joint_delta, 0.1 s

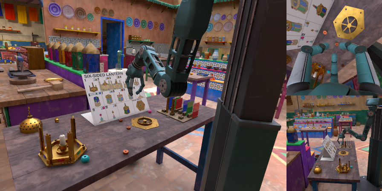R joints 56 8 114 15 -78 161, 332 -325 204, 7 -7 -99, -81 58 -10, 32, tips 0 -24 152, 21 12 152, -21 12 153. Torso joints 799. Base. Camera 149 593 466, 13 -95 -29, -99 -15 6

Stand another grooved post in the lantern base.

R571531463504490490501t500499500i500499501m501499500 B500500500
